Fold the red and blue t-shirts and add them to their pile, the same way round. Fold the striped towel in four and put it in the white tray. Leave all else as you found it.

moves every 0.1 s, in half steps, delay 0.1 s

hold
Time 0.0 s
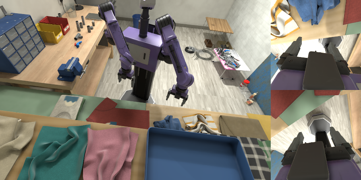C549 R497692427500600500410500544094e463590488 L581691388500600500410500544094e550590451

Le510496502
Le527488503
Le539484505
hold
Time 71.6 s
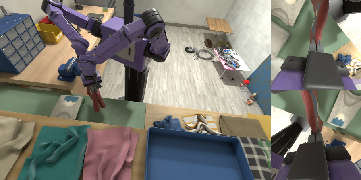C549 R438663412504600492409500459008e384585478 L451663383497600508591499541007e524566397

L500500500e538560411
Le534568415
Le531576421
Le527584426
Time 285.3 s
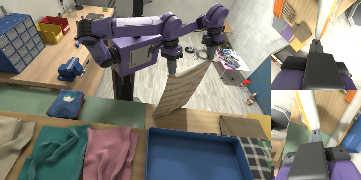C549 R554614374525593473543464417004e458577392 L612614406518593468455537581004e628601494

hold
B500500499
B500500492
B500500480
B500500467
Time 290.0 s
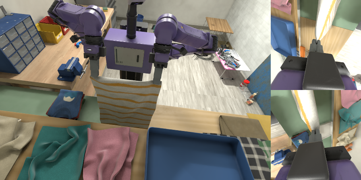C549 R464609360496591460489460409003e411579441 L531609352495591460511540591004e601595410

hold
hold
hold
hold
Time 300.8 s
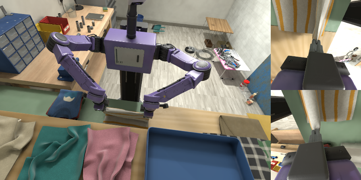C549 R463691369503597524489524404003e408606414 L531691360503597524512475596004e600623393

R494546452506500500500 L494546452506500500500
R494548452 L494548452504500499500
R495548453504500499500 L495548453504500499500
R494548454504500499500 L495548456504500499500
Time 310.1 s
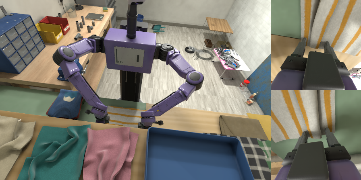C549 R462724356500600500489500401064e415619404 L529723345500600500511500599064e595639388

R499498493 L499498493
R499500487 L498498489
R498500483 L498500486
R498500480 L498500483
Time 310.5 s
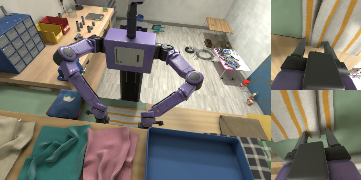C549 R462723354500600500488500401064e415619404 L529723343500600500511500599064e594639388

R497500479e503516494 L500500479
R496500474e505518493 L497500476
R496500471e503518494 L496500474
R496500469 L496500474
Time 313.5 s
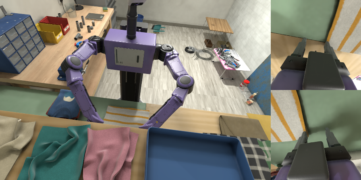C549 R459721331499600495488495401064e423629400 L527721321500600495512505599064e582642383

R502454514489500502500 L502456517490498501500
R502456517491500502500 L502456517490500501500
R502464517493500501500 L502464517
R501478513e484480509 L501478513
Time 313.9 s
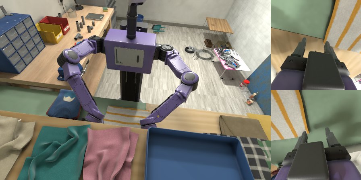C549 R459714333498599487488487402064e420621402 L527714323499599488512512599064e587637385

Le507500502
L500498503500500500500
R500500500 L500502500
hold
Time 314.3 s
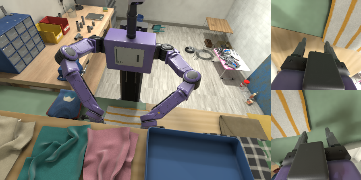C549 R459711334498599486488486402064e418618403 L527712325499599487512514598064e589636386

hold
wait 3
R500498500
hold
R500498500
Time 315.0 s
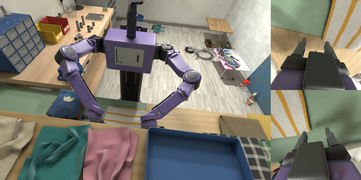C549 R459711334498599486488486402064e418618403 L527712325498599486512514598064e589636386

hold
hold
R502500511501508499500 L497498503501506499500
R507500526502516496500 L491498505502516496500
R514500545502526496500 L483498511503526494500
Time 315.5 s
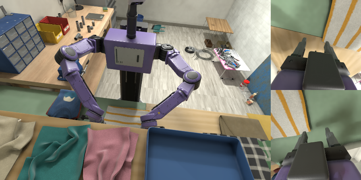C549 R459711334498599486487486402064e418618403 L527712325498599487513513598064e589636386

R519500556502534493500 L477500513505534493500
R521500562503538494500 L475500514506538492500
R524500565503540492500 L475500514506540492500
R525502563505540493500e506468513 L475500514506540492500
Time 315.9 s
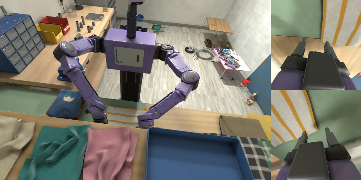C549 R462711343499599487469487406064e418612406 L524711327500599489531510595064e586636385

R527502562503540492500e508470512 L475500514505540490500
R530502559503540492500e512470510 L474500516506540492500
R531500558502540493500e519468509 L472500514505540493500
R531502558503540494500 L472500514505540493500
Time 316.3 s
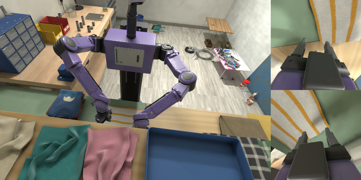C549 R467711354501599488447491416064e420606408 L519712329503600492553505585064e582636383

R534502555505540493503 L472500514505540493503e475512493
R536502554503540492500 L472500514505540493500
R537502553502538493500 L470502514507540496500
R540504553502538496500 L467502514507540499500
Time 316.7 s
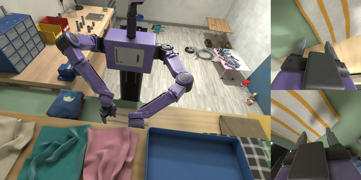C549 R473712364502599490426495433067e426599410 L514712332506600495574499567067e577638382

R546504553501540499500 L464504517510540502500
R551504553501540499500 L464504517508540503500
R556506552500540497500 L462504515510540505500
R557506551500540497500 L461506514510538505500e473522497
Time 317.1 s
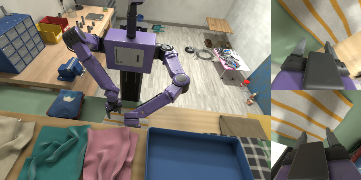C549 R480712372501599490413496450067e435595411 L509712334505600498586497550067e574639382

R557508548500540497500 L460508515510540505500
R557508545500540497500 L462510515510540505500
R556508541500540497503 L465508515510540505503
R551510538500540497500e562496511 L470512514510540505500
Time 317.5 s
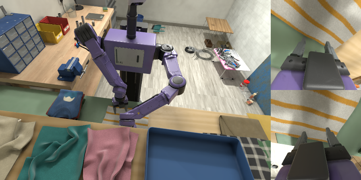C549 R490714381500599489404497472067e449591415 L502713337502600503596497528067e569643381

R545512532501536499500e544504503 L474510513508538503500
R530508521503526497500e503514486 L483508508506526503500
Re465524470 L490506504
R504500504e433534459
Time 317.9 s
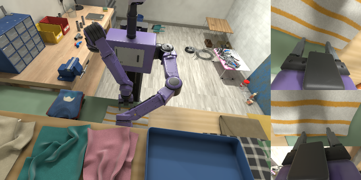C549 R498715386499599490400498494070e457592416 L497715339502600508600498506070e564645381

Re420546454
Re417556454
R506504503499508499500e445548466 L497504503501508501500
R514510509499518499500e488530481 L494510505504518502500
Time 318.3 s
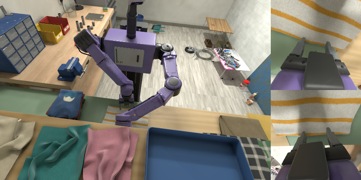C549 R498715387499600491400499496070e445598409 L497716339501600509600498505070e564645381

R519518512499522499500e520514492 L493518507504522502500
R519524512499520499500e534510496 L493524507501520501500
R514526509499516499500 L494524505501516501500
R508524506500512500500 L496522501500512500500
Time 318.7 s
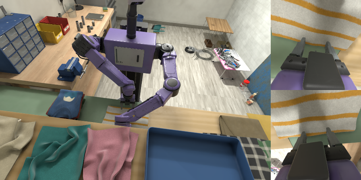C549 R501718389499599490400499506070e445603406 L496718340501599510600499494070e562647382

R503516503 L497516500
hold
R501502501
hold
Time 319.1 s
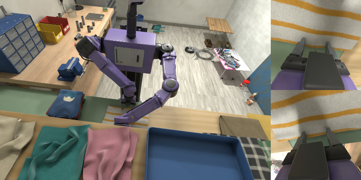C549 R502721389498599490401499512070e448604406 L495721340502599510599499489070e561649382

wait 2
L500500500
R500502500 L501504501
R500504500 L501506501
R500508500 L500510503
R500508500 L499510501
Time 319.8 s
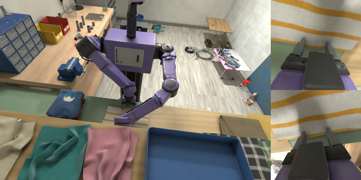C549 R502722389498599490401499511070e449604405 L495722340502599510599499489070e561649382

R500508500 L499510501
R499506499 L500510500
R499508499 L501510501
R499508499 L501510501
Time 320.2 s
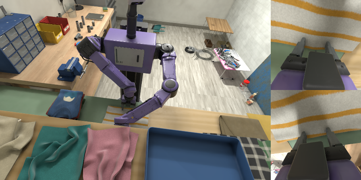C549 R502723389498599490401499511070e449605405 L495724340502599510599499489070e561650382

R500508500 L501510501
R500506500 L501510501
R501508499
R500508497499500499490 L501508501500500500490
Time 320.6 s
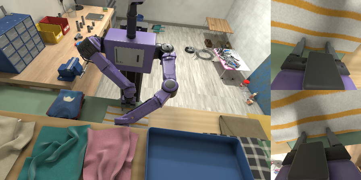C549 R502724389498599490401499512070e450606405 L495725340501599510599500489070e561651382

R500508497500500500490 L501508501500500500490
R499508499500500500503
L501508501503500500503
R500506500500500500490 L501508501503500500494
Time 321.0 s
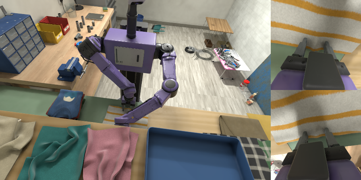C549 R502725389499599490401500512063e450606405 L495725341501600509599500489060e561651382

R500506500500500500490
hold
R499506499501500499503
R499506499501500499494 L500508500501500499492
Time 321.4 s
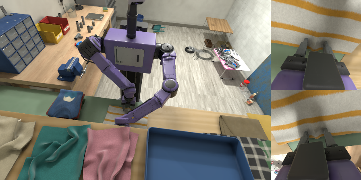C549 R502725389499599489401500512054e450606405 L495725341501600510599500489055e561651382

R499506499500500500490
L500510500
R500508500500500500503 L500508500500502500503
R500506500501500499495 L500508500500502500494
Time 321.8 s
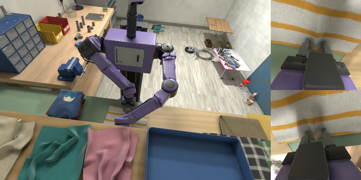C549 R502725389499599489401500512047e450606405 L495725341501599510599500489047e561651382

R499506501503500500490
R499508501 L501510499501500499492
R500508500500500500503
R500508500500500500495 L503508500501500499494
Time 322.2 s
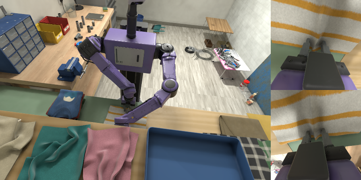C549 R502725389499599490401500512040e450606405 L495725341501600510599500488041e561651382

hold
hold
R499506501
R499506501500500500490
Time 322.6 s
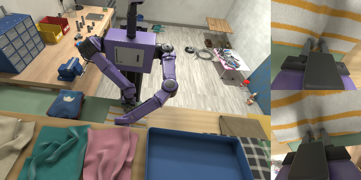C549 R502725389499599490401500512037e450606405 L495725341501600510599500488035e561651382

L501510501
R499508499500500500508
hold
R500506500 L501508499
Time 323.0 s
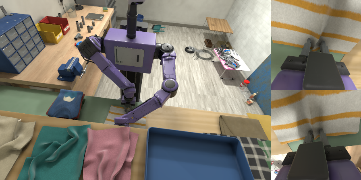C549 R502725389499599489401500512028e450605405 L495725341501600510599500488035e561651382

hold
R500506500503500500490 L503510500501500501492
R499508499503500500490
hold
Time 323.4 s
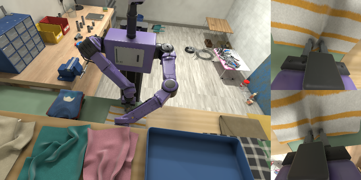C549 R502725389499599490401500512027e450606405 L495725341501600510599500488029e561651382

R499506499500500500500 L500508500501500499500
R499506499500500500494 L500508500501500499491
L500510500
R499508499 L500510500
